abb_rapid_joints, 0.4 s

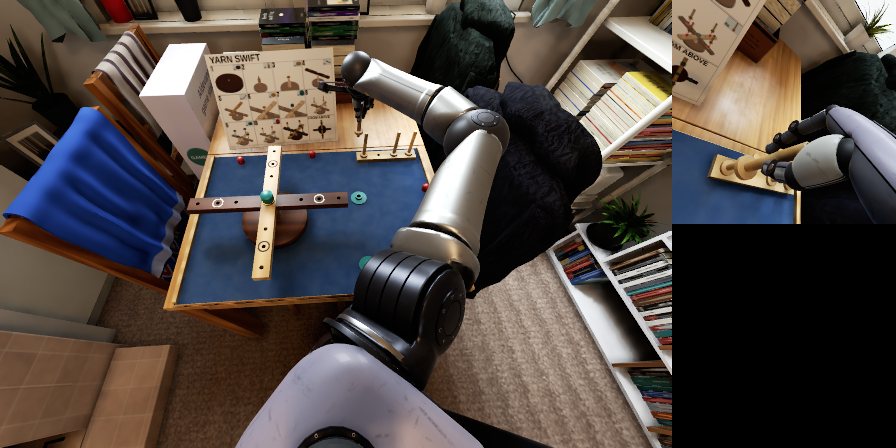R joints 144 85 32 78 60 72 -109, 436 -604 208, 0 -1 -100, 29 -96 1, 5, tips 13 30 105, 20 47 106, 5 48 106, -8 35 51. Torso joints 749. Base. Head -52 59. Camera 92 -56 665, 32 -40 -86, -78 -62 0
MoveAbsJ [143.9,84.9,32.0,78.0,59.7,72.0,-109.2], vmax, fine, tool0;
g_MoveTo 5.1;
Set_thumb [12.7,29.8,104.8];
Set_index [20.2,47.2,105.9];
Set_middle [4.8,47.6,105.6];
Set_ring [-8.1,34.6,51.5];
Set_torso [748.6];
Set_base [0.0,0.0,0.0];
Set_head [-51.7,59.2];

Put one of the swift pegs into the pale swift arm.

MoveAbsJ [135.7,75.3,35.7,88.8,65.3,66.1,-107.8], vmax, fine, tool0;
g_MoveTo 0.0;
Set_thumb [12.8,34.8,103.5];
Set_index [19.4,44.3,104.9];
Set_middle [5.2,45.4,104.7];
Set_head [-51.7,59.1];
